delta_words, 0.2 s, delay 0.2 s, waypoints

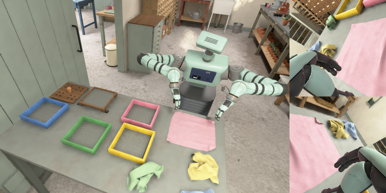R 235 733 821, 0 100 0, 13 0 -99, 48, tips 13 9 104, 17 69 106, 4 70 105. L 494 731 733, 0 100 0, 70 0 72, 48, tips 13 -9 105, 18 -70 106, 3 -70 106. Base. Camera 858, 3 63 77, 100 -4 0

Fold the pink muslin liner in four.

R left 3 down 46 near 33 cw 12 close 1t500500500i500500500m500500500 L left 11 down 47 near 23 ccw 15t500499500i500500500m500500500 B500501500
